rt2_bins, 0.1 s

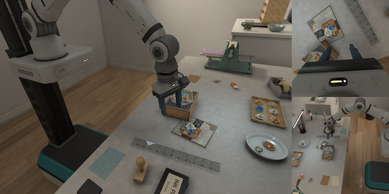R 735 -36 857, 12 7 -99, -51 -85 -12, 60. Camera 893 -518 1221, -41 74 -53, 89 46 -4

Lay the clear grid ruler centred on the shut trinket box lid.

0 132 114 126 124 131 151 115
